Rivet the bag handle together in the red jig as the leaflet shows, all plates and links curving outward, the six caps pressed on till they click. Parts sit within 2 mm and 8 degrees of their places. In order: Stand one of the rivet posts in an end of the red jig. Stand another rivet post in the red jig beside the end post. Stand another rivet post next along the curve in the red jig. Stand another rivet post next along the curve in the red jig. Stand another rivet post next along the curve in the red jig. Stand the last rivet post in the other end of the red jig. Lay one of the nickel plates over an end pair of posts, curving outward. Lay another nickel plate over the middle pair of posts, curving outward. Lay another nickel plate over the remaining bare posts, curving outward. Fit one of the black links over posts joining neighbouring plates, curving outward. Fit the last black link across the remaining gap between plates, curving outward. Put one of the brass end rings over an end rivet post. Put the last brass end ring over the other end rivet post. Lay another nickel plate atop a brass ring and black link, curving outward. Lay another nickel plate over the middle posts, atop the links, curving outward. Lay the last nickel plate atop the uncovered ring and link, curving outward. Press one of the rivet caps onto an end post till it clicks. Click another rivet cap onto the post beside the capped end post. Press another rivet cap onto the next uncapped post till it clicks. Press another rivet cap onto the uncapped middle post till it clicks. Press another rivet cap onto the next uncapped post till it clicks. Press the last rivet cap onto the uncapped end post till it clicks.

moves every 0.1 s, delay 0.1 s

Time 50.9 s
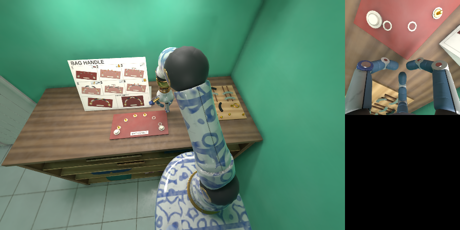C555 R497659375499600501475499597020t500482633i515509633m484509633e510546313 E494556

R554500507499493499500e520497506
R554500507499492500500e522498507
R555499507500492500500
R554499507500493499500
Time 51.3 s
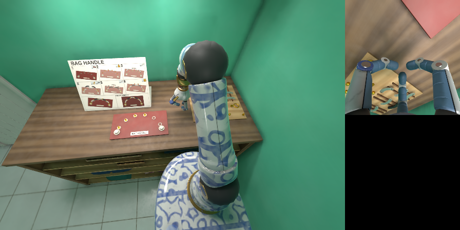C555 R520660378499600500464499593020t500482633i515509633m484509633e520546315 E494556

R554500507500493499500
R554501507500493500500
R553501507500494500500
R551501506500494499500
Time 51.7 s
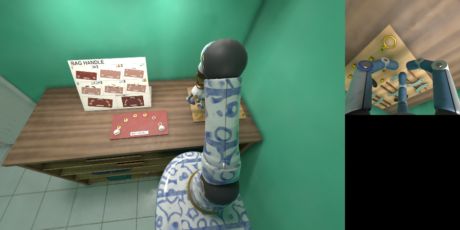C555 R544660381499600500454500589020t500482633i515509633m484509633e531547319 E494556

R543503506500496499500
R534505504500498500500
R519507502
R507509500
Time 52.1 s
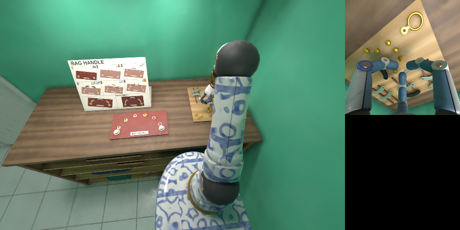C555 R558662382499600499451500587020t500482633i515509633m484509633e538550322 E494556

R500507500
hold
hold
R500500500
hold
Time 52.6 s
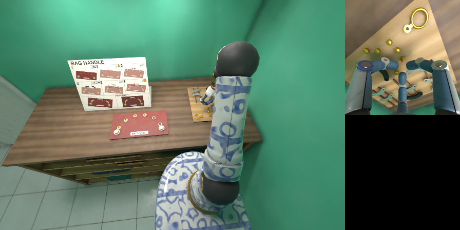C555 R559664382500600500451500587020t500482633i515509633m484509633e538550323 E494556

hold
R500505500
R500511500
R500516500
R500517500t500503500i498499500m502499500
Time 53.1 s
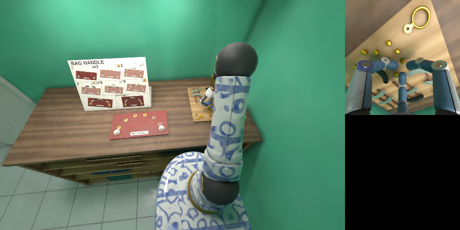C555 R559668382500600500451500587020t500482633i515509633m484509633e539552325 E494556

R500514499t500505500i496498500m504497500
R500510500t500505500i496498500
R500505500t500505500i496498500m504497500
Rt500504500i496498500m505498500
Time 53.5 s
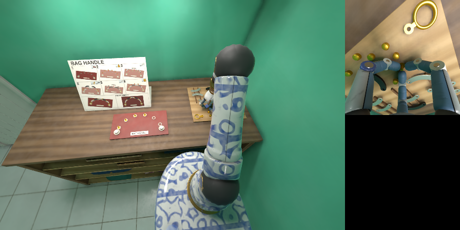C555 R558673382500600500451500587011t500487633i512507633m488506633e539555327 E494556

Rt500504500i496498500m505498500
Rt500505500i496497500m505498500
Rt500505500i496497500m505497500
Rt500501499i498499498m502499498
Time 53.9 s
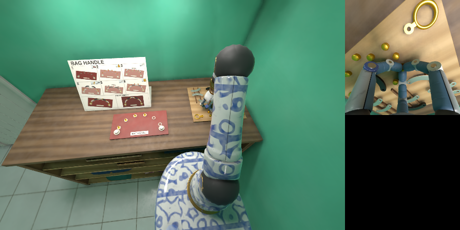C555 R558673382500600500451500587003t500492634i509505634m492505634e539554327 E494556

Rt500502496i495497495m505497495
R500501500t500503496i494497494m506497494
Ri495497496m505497496
Ri495498497
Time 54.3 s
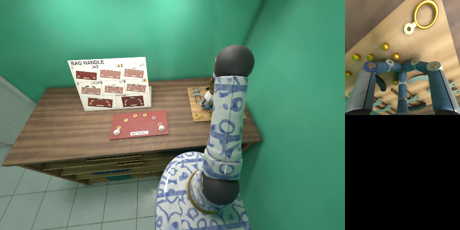C555 R558673382500600500451500587002t500491632i508504632m493504632e539555327 E494556

R500496500
R500490500
R500483499
R498477499
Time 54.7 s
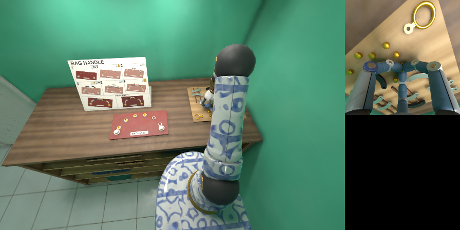C555 R558669382500600500451500587002t500491632i508504632m493504632e539553325 E494556

R490476498500501500500
R478480496500503500500
R466486494500505500500
R458492492500506500500
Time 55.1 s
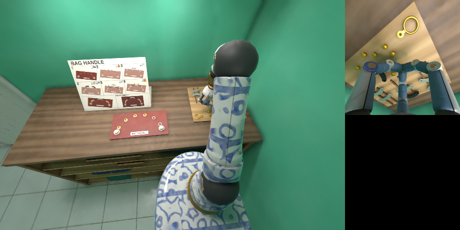C555 R550660381500600500454499589002t500491632i508504632m493504632e534547319 E494556

R453496490500507500500
R450498489500507500500
R448499489499507500500
R448500489499508500500e473498491
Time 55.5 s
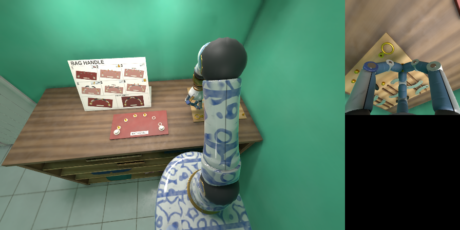C555 R529659376500600501464500593002t500491632i508504632m493504632e524544315 E494556

R448500489500508500500
R448500489500507501500
R448500490500507501500
R448500490500508500500
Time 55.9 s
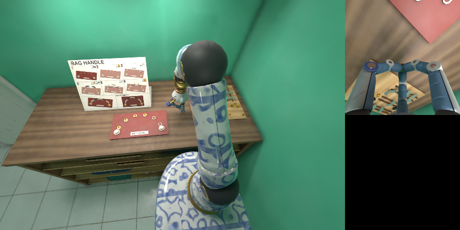C555 R506660372500600501475499597002t500491632i508504632m493504632e513544311 E494556

R448500489500508500500
R449500489500507501500
R451502490500507501500
R454505490500506501500
